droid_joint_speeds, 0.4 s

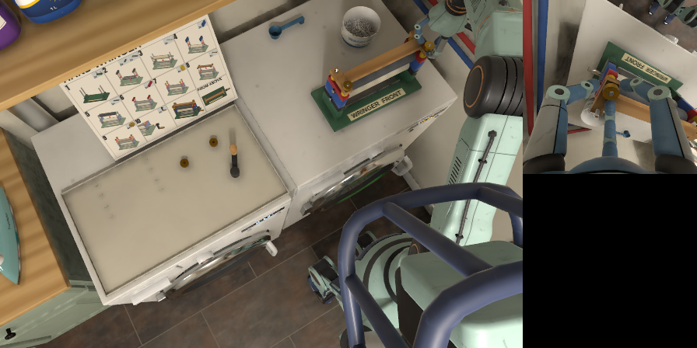R joints 40 34 72 5 68 -126, 450 -376 199, 0 0 -100, 10 99 0, 34, tips 0 -25 147, 22 13 147, -21 13 146. Torso joints 287. Base. Camera 125 349 1125, 25 -15 -96, -51 -86 0

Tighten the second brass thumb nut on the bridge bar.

[0.00, 0.00, 0.00, 0.01, 0.00, -0.11, 0.77, 0.000, 0.008, 0.000, -0.007, -0.004, 0.000, 0.005, -0.003, 0.000, 0.000, 0.000, 0.000, 0.000]
